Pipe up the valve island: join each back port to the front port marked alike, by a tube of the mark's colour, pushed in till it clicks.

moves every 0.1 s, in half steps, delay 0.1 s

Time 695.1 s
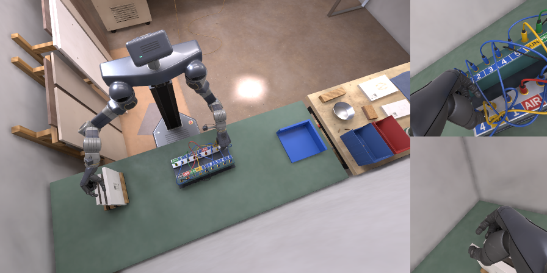C570 R373742266546564439420500440015t515526624i515567626m507544574r490540566l479539559e326764360 L527793343490599495460500592015t515474625i515432626m507456574r490459566l479461559e520800424

L508420506496492503500e571446456
L509410505490484506500e559448454
L512406504484476509500e547450455
L520408504479466514500
L530414503475458516500
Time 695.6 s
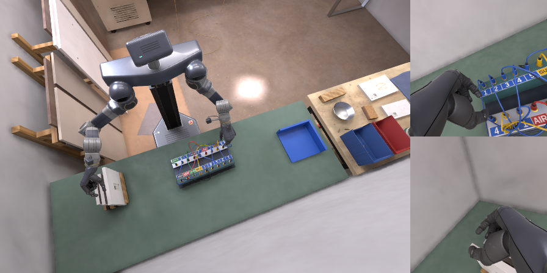C570 R373743266546564439420500440015t515526624i515567626m507544574r490540566l479539559e326764360 L530771343486598484446506584015t515474625i515432626m507456574r490459566l479461559e532790416

L539422503474456515500
L548430503474456515500
L555438502473456517500
L563444502473454517500
L568450500473454517500e507488495
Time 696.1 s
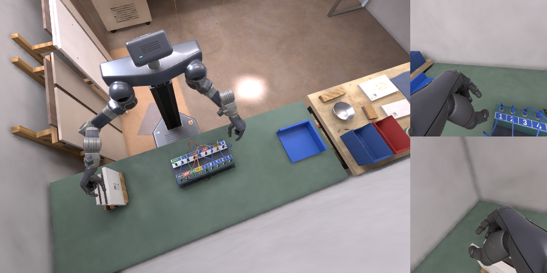C570 R373742266546564439420500440015t515526624i515567626m507544574r490540566l479539559e326764360 L544751342484587454415512552015t515474625i515432626m507456574r490459566l479461559e537782409

L571458499473454517500e506492497
L575468499474454515500e498498495
L576476498474456515500e495502493
L571488499477462513500
L562500499481470510500
